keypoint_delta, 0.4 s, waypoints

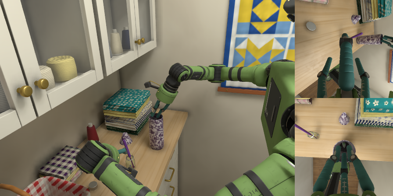R 11 459 836, -45 88 13, -18 -23 96, 19. L -146 487 567, 4 68 73, 3 -73 68, 80. Camera 645, -2 41 91, 100 6 0

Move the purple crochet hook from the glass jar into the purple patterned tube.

R488480466477489485493497502 L500500500
